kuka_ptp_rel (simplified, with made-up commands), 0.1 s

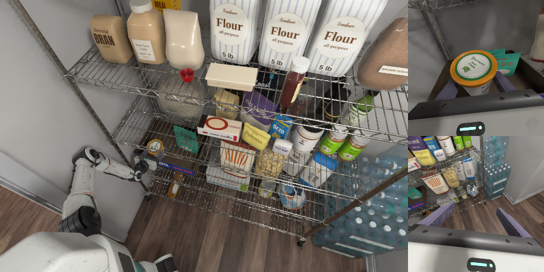R joints 5 61 23 137 -102 81 30, 438 -283 987, 66 36 -66, 26 -93 -24, 128. L joints 18 76 -85 78 -40 -56 -20, 378 703 652, 71 62 -34, 66 -75 0, 82. Torso joints 284. Camera 330 -94 1782, 24 53 -81, 88 -47 -5

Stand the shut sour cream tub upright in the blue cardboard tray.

R: PTP_REL {A1 -0.04, A2 -0.03, A3 0.07, A4 0.01, A5 0.01, A6 0.02, A7 -0.02}
L: PTP_REL {A1 0.89, A2 -1.80, A3 0.31, A4 -4.10, A5 -0.09, A6 4.10, A7 0.14}
L: GRIP(77.7)
